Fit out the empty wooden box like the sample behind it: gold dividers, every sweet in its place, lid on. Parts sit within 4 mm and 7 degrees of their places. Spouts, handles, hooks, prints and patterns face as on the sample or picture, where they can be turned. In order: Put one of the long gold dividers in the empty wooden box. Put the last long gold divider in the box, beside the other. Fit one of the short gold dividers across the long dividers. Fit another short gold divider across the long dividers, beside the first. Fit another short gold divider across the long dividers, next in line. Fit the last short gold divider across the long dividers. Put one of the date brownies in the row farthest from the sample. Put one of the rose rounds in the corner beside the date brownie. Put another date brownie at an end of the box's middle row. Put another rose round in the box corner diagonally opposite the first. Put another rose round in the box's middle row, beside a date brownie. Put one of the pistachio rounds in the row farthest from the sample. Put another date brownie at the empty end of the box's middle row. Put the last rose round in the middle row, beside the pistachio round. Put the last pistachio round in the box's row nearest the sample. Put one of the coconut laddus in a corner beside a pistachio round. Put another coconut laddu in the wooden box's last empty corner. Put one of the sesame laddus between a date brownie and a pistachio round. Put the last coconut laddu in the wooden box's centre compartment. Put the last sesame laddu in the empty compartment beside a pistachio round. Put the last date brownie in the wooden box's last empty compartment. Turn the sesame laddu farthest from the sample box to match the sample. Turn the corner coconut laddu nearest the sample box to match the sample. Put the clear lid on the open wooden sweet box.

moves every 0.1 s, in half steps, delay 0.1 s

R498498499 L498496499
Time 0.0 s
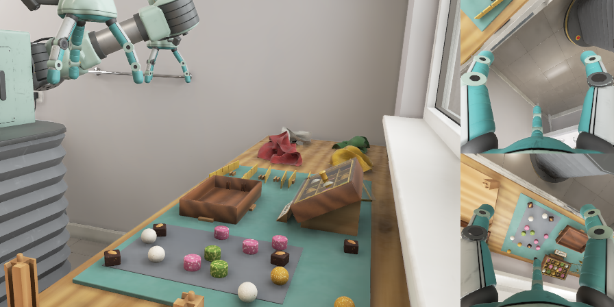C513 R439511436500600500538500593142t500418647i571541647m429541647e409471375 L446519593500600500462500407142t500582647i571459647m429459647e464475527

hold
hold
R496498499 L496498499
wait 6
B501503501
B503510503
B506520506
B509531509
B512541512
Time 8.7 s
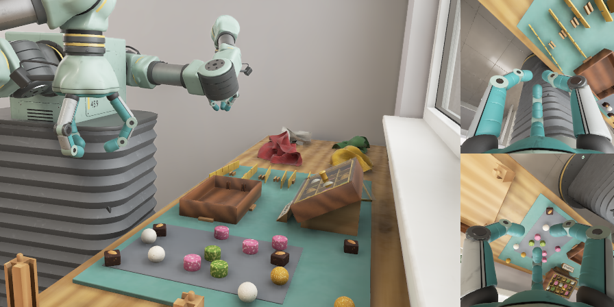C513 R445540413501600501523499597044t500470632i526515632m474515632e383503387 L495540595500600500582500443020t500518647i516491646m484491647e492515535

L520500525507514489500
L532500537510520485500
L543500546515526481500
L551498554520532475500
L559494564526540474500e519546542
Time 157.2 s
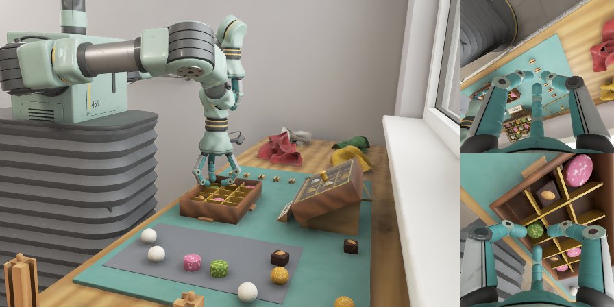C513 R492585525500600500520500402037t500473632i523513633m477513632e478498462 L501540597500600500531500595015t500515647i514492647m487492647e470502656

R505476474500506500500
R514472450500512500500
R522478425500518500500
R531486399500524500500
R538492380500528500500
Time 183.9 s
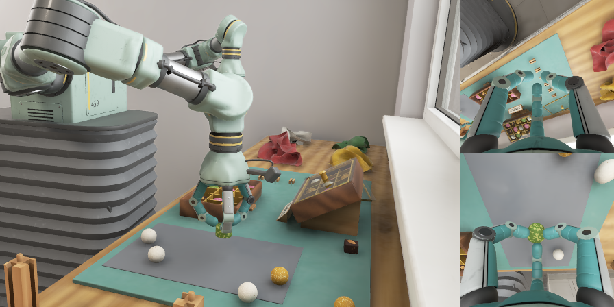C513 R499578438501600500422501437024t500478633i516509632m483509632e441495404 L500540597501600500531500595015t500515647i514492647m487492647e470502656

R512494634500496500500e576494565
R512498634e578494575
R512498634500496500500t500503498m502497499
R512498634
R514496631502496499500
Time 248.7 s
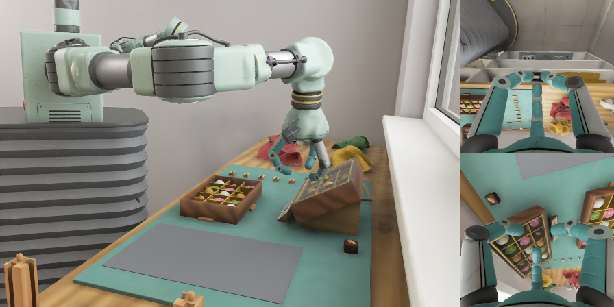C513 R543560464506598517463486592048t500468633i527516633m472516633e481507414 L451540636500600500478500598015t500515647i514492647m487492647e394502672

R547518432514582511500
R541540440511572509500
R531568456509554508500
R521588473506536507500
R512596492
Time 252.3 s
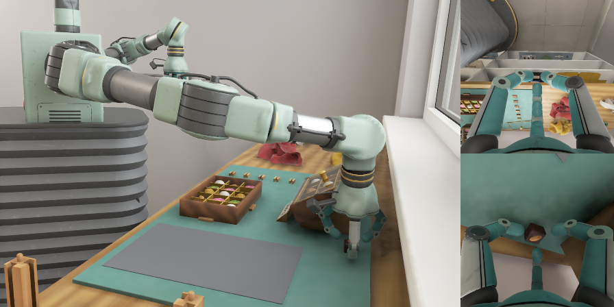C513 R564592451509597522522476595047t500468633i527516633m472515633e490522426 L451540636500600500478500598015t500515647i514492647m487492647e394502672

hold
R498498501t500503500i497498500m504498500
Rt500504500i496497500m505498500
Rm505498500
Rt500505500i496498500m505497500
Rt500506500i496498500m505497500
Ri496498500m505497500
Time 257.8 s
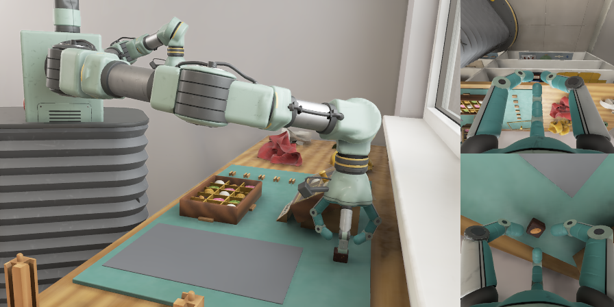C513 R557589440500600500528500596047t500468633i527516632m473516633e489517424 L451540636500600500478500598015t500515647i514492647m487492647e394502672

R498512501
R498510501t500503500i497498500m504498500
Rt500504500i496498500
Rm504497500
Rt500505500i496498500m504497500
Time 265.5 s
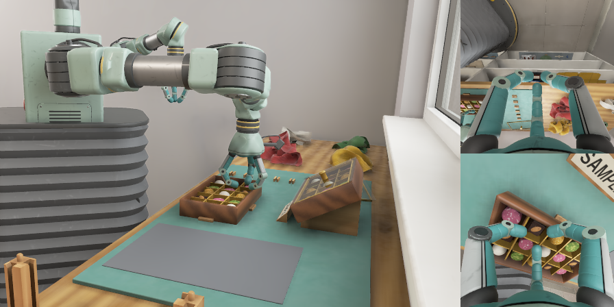C513 R512584518500600500469500405037t500473632i523513632m477513633e503507451 L451540636500600500478500598015t500515647i514492647m487492647e394502672

hold
R499496498500498500500
R499488498500492500500
R498474499500482500500
R498460499500464500500
R498452499500448500500
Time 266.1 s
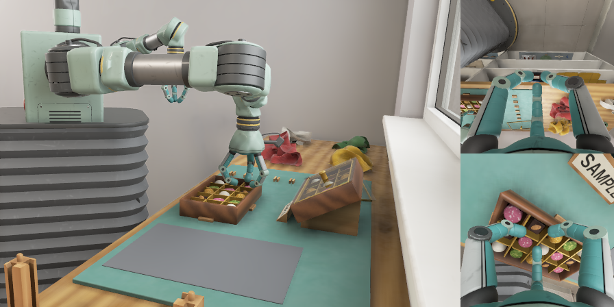C513 R512581518500600500479500402038t500472632i523513632m476513633e503505451 L451540636500600500478500598015t500515647i514492647m487492647e394502672

R499462498500440500500
R499478498500440500500
R498492499500452500500
R499496498500466500500
hold
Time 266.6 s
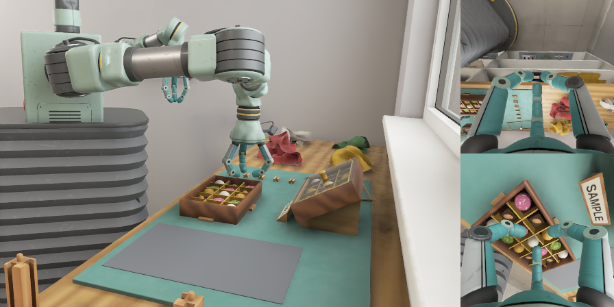C513 R512576518500600499518499402038t500472632i523513632m476513633e502500451 L451540636500600500478500598015t500515647i514492647m487492647e394502672

R499494498
hold
hold
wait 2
Rt500494506i506504506m495504506
Rt500477514i520512514m480512514
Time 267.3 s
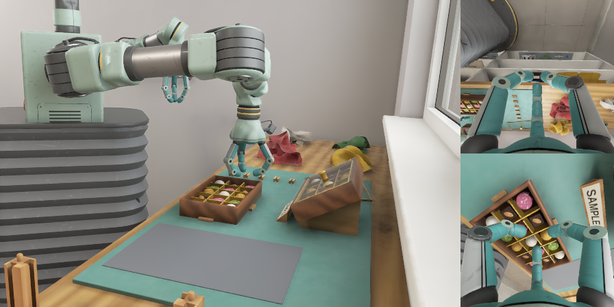C513 R512576518500600499520499402039t500472632i524513632m476513633e502499451 L451540636500600500478500598015t500515647i514492647m487492647e394502672

Rt500464515i532519515m468519515
Rt500456508i537522509m463521508
Ri526515502
Rt500481498i518510498m482510498
hold
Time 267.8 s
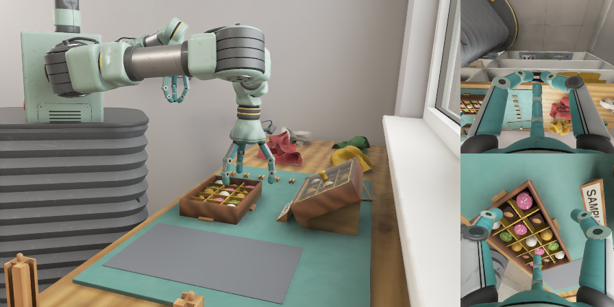C513 R512576518500600499520499402134t500423648i564537648m436537648e502499451 L451540636500600500478500598015t500515647i514492647m487492647e394502672

hold
hold
R498498494498502501500
R501498489492508500500
R506498479483518499500
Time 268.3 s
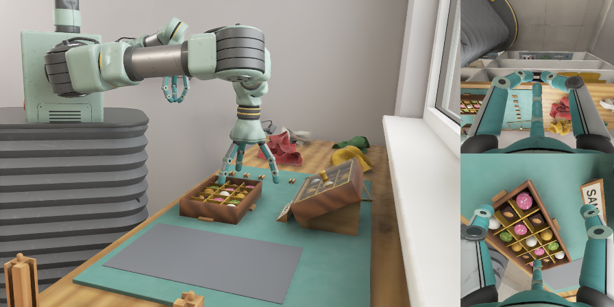C513 R512576518500600499520499402142t500418647i571541647m429541647e502499451 L451540636500600500478500598015t500515647i514492647m487492647e394502672

R512496471475526499500
R513498467470530498500
R513496467470528496500
R509498474478522496500
R506498484487514498500
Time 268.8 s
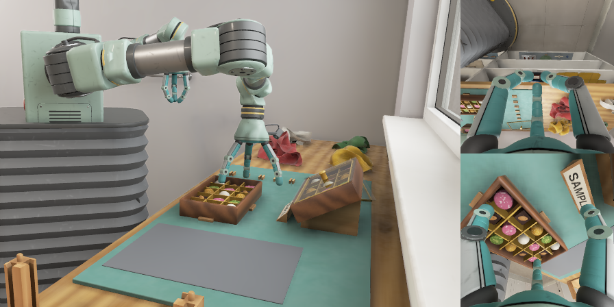C513 R515576512499598480501480402142t500418647i571541647m429541647e503495458 L451540636500600500478500598015t500515647i514492647m487492647e394502672

R502500491
R498502494498502499500
R497510497
R498516499
R498516499
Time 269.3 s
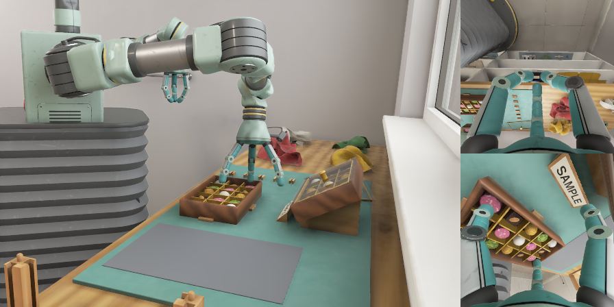C513 R516577510499597476496476403142t500418647i571541647m429541647e504496459 L451540636500600500478500598015t500515647i514492647m487492647e394502672

R499512498
R499508496
R499506496
hold
hold
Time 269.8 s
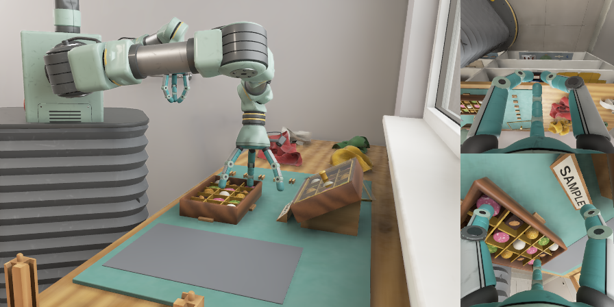C513 R516580510499597476496476403142t500418647i571541647m429541647e504498459 L451540636500600500478500598015t500515647i514492647m487492647e394502672

R498500499
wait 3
R499498496
R498498494
R498498492
hold
R496498495
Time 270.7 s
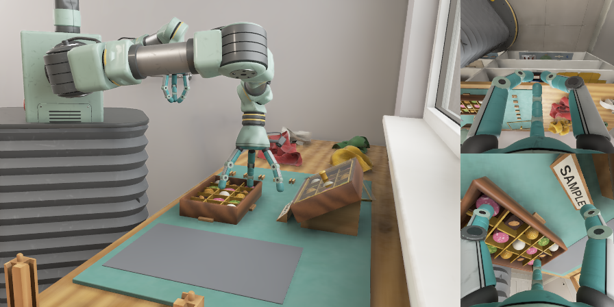C513 R515580510499597476496476403142t500418647i571541647m429541647e504498458 L451540636500600500478500598015t500515647i514492647m487492647e394502672

R496494495
R499488496
R499474496
R499462498
R498454499
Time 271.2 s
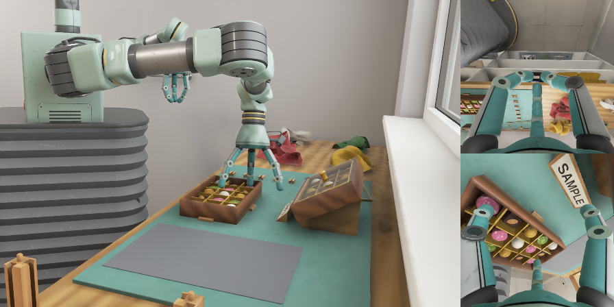C513 R515577509499597476496476403142t500418647i571541647m429541647e503495458 L451540636500600500478500598015t500515647i514492647m487492647e394502672

R498454499
R498462499
R499474498
R499486498
hold
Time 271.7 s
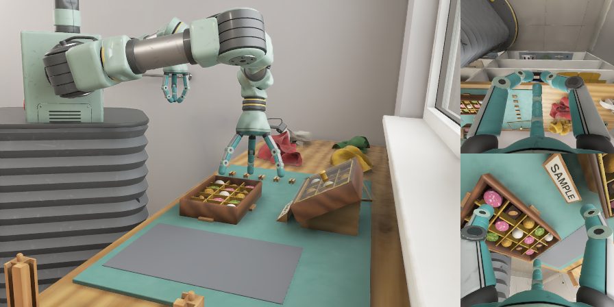C513 R515570509499597476496476403142t500418647i571541647m429541647e502491457 L451540636500600500478500598015t500515647i514492647m487492647e394502672

hold
hold
hold
R498486499
R498472499
R498452499
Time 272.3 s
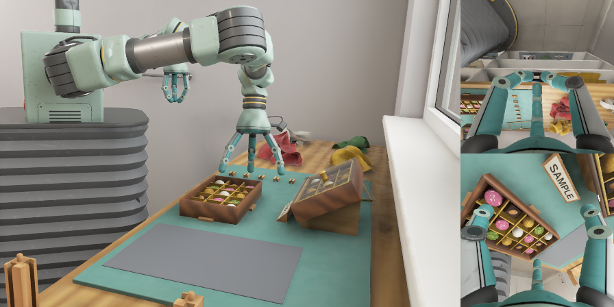C513 R515568509499597476496476403142t500418647i571541647m429541647e502490457 L451540636500600500478500598015t500515647i514492647m487492647e394502672

R497442497
R497452497
R499470496
R499486498
hold
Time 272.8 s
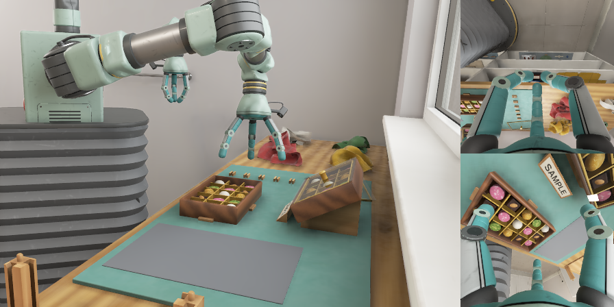C513 R515559509499597476496476403142t500418647i571541647m429541647e500485457 L451540636500600500478500598015t500515647i514492647m487492647e394502672

hold
hold
hold
B500501495
B500502486
B500503475
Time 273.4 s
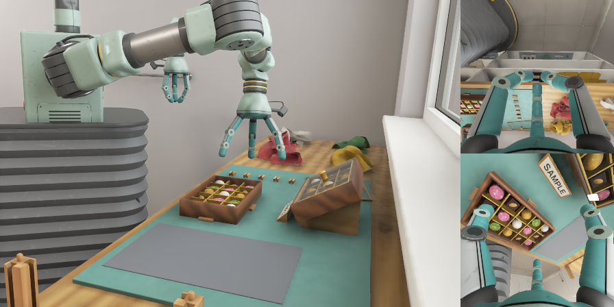C513 R515559508499597476495476403142t500418647i571541647m429541647e499484455 L453540635500600500480500598015t500515647i514492647m487492647e397502672

B501504465
B501505456
B501506448
B502507440
R497498497 B502509433
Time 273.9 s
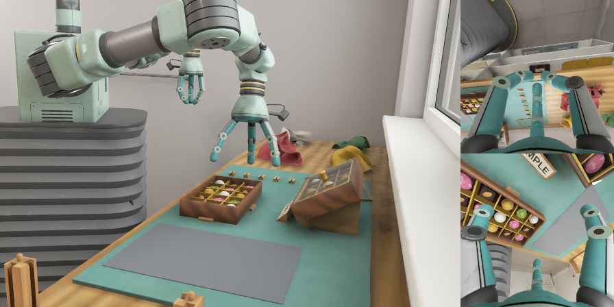C513 R510559489495597476478476405142t500418647i571541647m429541647e485484441 L470540626500600500497500600015t500515647i514492647m487492647e421502672

B502509428
B502509424
B502510420
B502510418
B502510418
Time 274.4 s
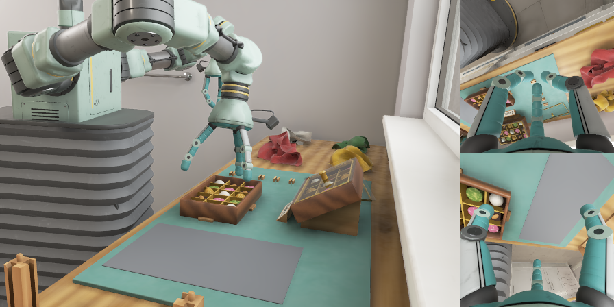C513 R494559462488597479452476416142t500418647i571541647m429541647e457484422 L495540604500600500526500597015t500515647i514492647m487492647e461502662

B502510420
B502509422
B502509425
B502508430
B501508436
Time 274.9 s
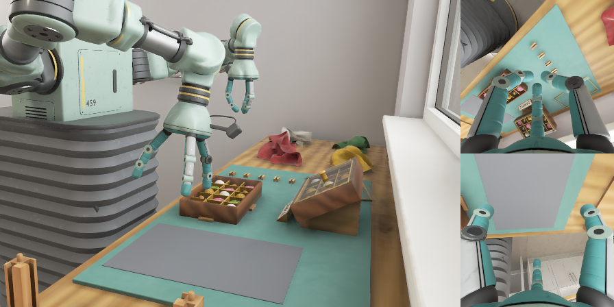C513 R472559440483597483430476432142t500418647i571541647m429541647e424484413 L513540577500600500552500586015t500515647i514492647m487492647e496502642

B501507443
B501506451
B501505461
B501504470
B501502480
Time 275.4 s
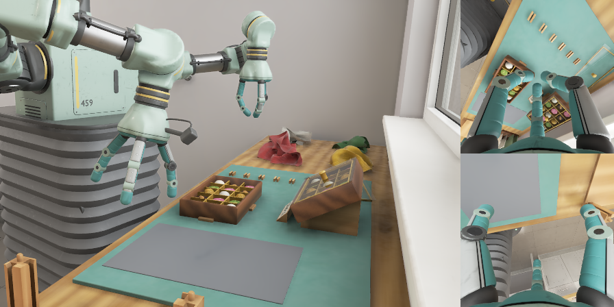C513 R456559431480597486420476444142t500418647i571541647m429541647e407484411 L519540559500600500565500576015t500515647i514492647m487492647e512502627

B500501490
hold
hold
hold
hold
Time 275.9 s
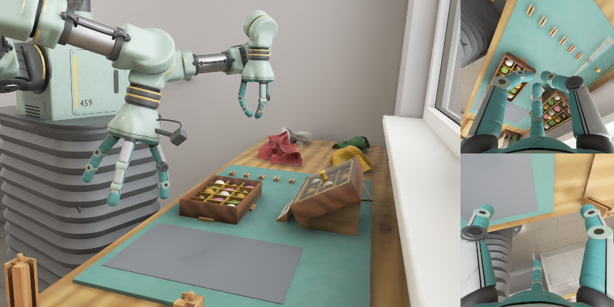C513 R454559430480597487419476447142t500418647i571541647m429541647e402484412 L519540556500600500567500574015t500515647i514492647m487492647e516502623

hold
L491498492500504500500t500496500i496502500m504502500
L482498482500510500500t500496498i496503498m505503497
L466498462499522502500t500496500i497502500m503502500
L452502443499534502500t500498499i497501498m503502498
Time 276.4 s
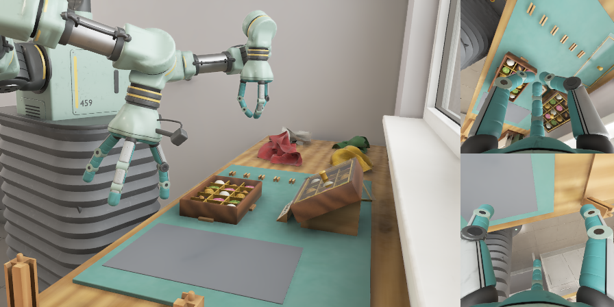C513 R454559430480597487419476447142t500418647i571541647m429541647e402484412 L517540554499600500571501571007t500512646i510494646m490494646e517502621

L438522423499546502500t500496498i495503497m505503497
L427546409497554503500t500499500i499501500m501501500
L421574400497558503500t500497499i496502499m504502499
L419592401495560504500m503502499
L421598402495558504500t500502501i501499501m498499501e523598374
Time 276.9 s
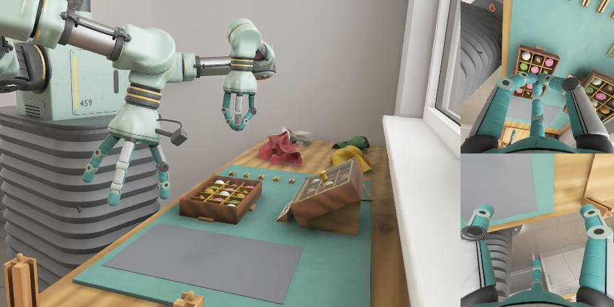C513 R454560430480597487419476447142t500418647i571541647m429541647e402484412 L503551534497600499592503538000t500509645i507496645m493496645e525508600

L425594409495554504500
L436586423495546504500t500502501
L449578440495536504500
L466570462496524501500
L479562479498514501500
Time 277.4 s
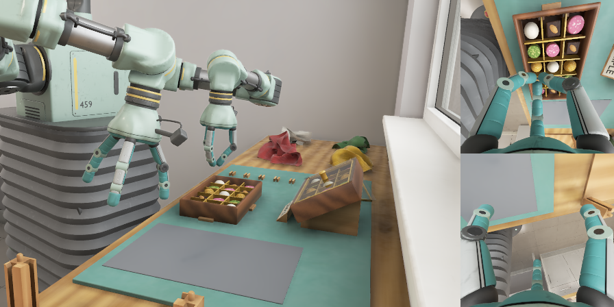C513 R454559430480597487419476447142t500418647i571541647m429541647e402485412 L490571518494600498600506506005t500511646i509495646m491495646e526528579

L489552491
L494544495e485554498
L496536499e487544504
L496528501
L496520501
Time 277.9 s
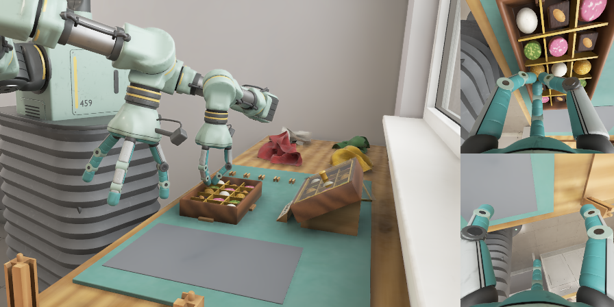C513 R454559430480597487419476447142t500418647i571541647m429541647e402484412 L489581516493600498600507503005t500511646i509495646m491495646e523538578

L498512501
L498508501
L499506502
hold
hold
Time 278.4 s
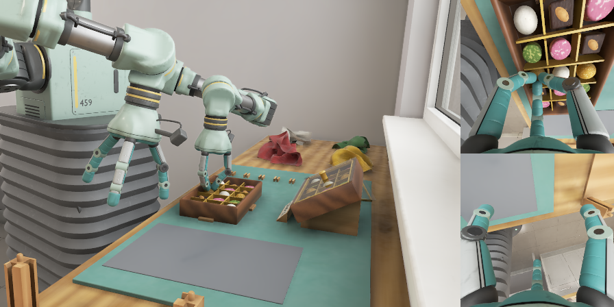C513 R454559430480597487419476447142t500418647i571541647m429541647e402484412 L489583516494600497600506503005t500511646i509495646m491495646e523540579

Li501500501
hold
Lm500499501
L498500501500502500500
L498500501500512500500i501499501
L498500499500524500500
L498500499500540500500
L498500499500550500500i501500500m499499500
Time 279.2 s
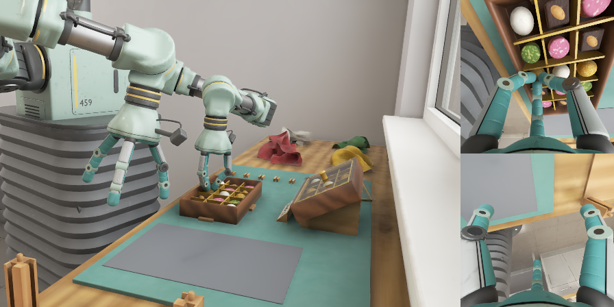C513 R454559430480597487419476447142t500418647i571541647m429541647e402484412 L489583516493600498599506491006t500511646i509494647m491495647e523540578

L497500497500560500500
L497500497500566500500e491524482
L497500497500566500500
L497500497500562500500m499499501
L497498497500548500500
